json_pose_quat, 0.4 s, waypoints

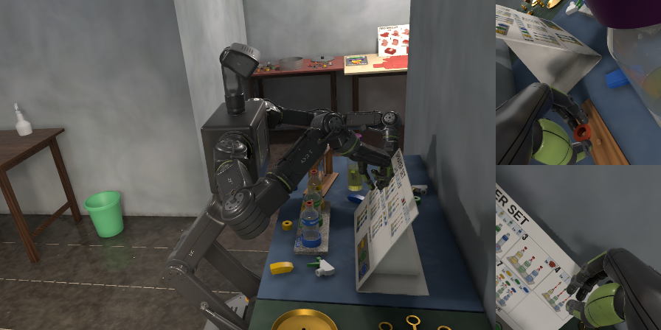R 449 -289 1112, 10 3 -99, 97 21 11, 4, tips 15 37 125, 24 56 125, 6 56 125, -10 40 66, -21 40 60. L 529 223 879, 2 1 -100, 21 98 1, 16, tips 15 -31 124, 24 -63 125, 6 -61 125, -10 -41 58, -21 -40 52. Base. Camera 358 -1289 1642, -22 89 -41, 98 19 -11
{"right": {"position": [0.449, -0.289, 1.112], "rotation": [0.032, 0.627, 0.778, 0.043], "gripper": 0.004, "thumb": [0.015, 0.037, 0.125], "index": [0.024, 0.056, 0.125], "middle": [0.006, 0.056, 0.125], "ring": [-0.010, 0.040, 0.066], "little": [-0.021, 0.040, 0.060]}, "left": {"position": [0.529, 0.223, 0.879], "rotation": [0.012, 0.105, 0.994, 0.005], "gripper": 0.016, "thumb": [0.015, -0.031, 0.124], "index": [0.024, -0.063, 0.125], "middle": [0.006, -0.061, 0.125], "ring": [-0.010, -0.041, 0.058], "little": [-0.021, -0.040, 0.052]}, "base": [0.000, 0.000, 0.000]}

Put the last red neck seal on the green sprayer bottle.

{"right": {"thumb": [0.015, 0.038, 0.125], "middle": [0.006, 0.055, 0.126], "ring": [-0.010, 0.040, 0.065]}, "left": {"position": [0.492, 0.188, 0.983], "rotation": [0.010, 0.129, 0.992, 0.003], "gripper": 0.001, "thumb": [0.016, -0.040, 0.121], "index": [0.023, -0.058, 0.124], "middle": [0.006, -0.058, 0.123], "ring": [-0.010, -0.042, 0.056]}}
